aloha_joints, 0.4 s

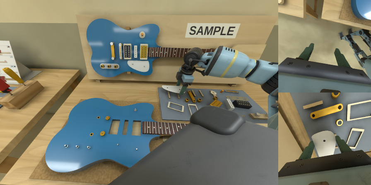R joints 100 85 -74 106 -92 89 -33, 421 -496 900, 0 0 -100, -82 58 0, 72. L joints 127 85 -77 126 104 -107 8, 354 400 1031, 0 0 -100, -59 -81 0, 70. Torso joints 396. Base. Head -32 45. Camera 187 -43 1302, 60 -37 -71, -53 -85 0
[2.216, 1.475, -1.351, 2.204, 1.816, -1.872, 0.134, 0.63, 1.737, 1.478, -1.287, 1.858, -1.607, 1.553, -0.580, 0.65, 0.396, 0.000, 0.000, 0.000, -0.557, 0.785]

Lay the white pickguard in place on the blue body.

[2.214, 1.476, -1.353, 2.204, 1.814, -1.869, 0.132, 0.63, 1.882, 1.443, -1.320, 2.028, -1.552, 1.660, -0.374, 0.55, 0.396, 0.000, 0.000, 0.000, -0.555, 0.785]
